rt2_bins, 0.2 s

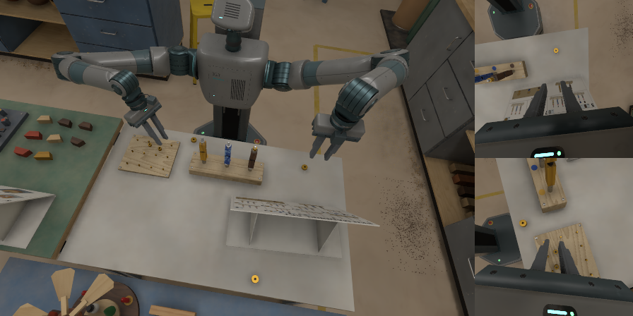R 448 -221 909, 16 36 -92, 91 -42 0, 25. L 524 357 1085, 0 0 -100, -1 100 0, 36. Base. Camera 998 110 1756, -52 -2 -85, -15 99 7

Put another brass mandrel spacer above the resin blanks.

0 130 123 121 128 130 135 205 128 128 128 128 128 128 183 128 128 128
